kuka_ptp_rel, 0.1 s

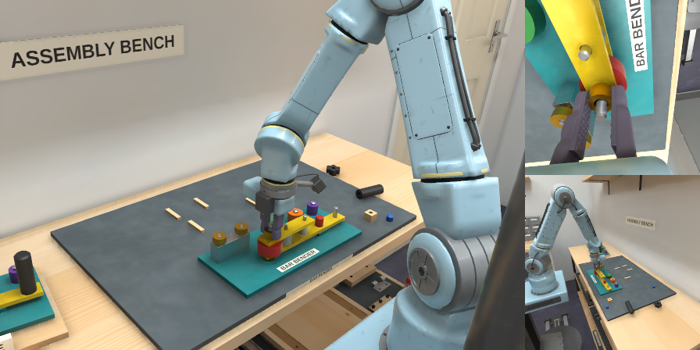R joints 24 26 31 135 -39 29 -64, 410 10 88, 0 0 -100, -100 1 0, 21. Torso joints 496. Base. Camera -161 614 622, 64 -63 -44, -68 -73 5

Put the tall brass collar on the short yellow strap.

PTP_REL {A1 -0.09, A2 0.07, A3 -0.10, A4 0.00, A5 -0.07, A6 -0.09, A7 0.12}
GRIP(31.2)
